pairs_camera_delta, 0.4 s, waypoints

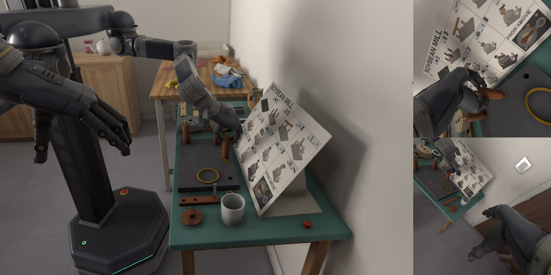R -190 17 379, 0 86 51, 94 -18 29, 96, tips 15 -12 123, 21 106 124, 4 106 125, -13 107 122, -28 104 102. L 69 7 851, -2 66 75, -100 4 -6, 23, tips 15 -28 124, 24 -66 124, 6 -66 125, -10 -43 56, -22 -42 51. Base. Camera 1301, -1 -86 -51

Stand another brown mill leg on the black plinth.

R: position x=+0 y=+0 z=+0 rotation rx=-0.1 ry=+0.0 rz=+0.0 | L: position x=-1 y=+5 z=+3 rotation rx=-1.6 ry=+0.2 rz=-0.4 grip=-15 thumb thumb_x=+1 thumb_y=-14 thumb_z=-4 index index_x=-1 index_y=+7 index_z=-2 middle middle_x=+0 middle_y=+7 middle_z=-3 ring ring_x=+0 ring_y=+1 ring_z=+0 little little_x=+0 little_y=+0 little_z=+0 | base forward=+0 left=+0 turn_left=+0.0
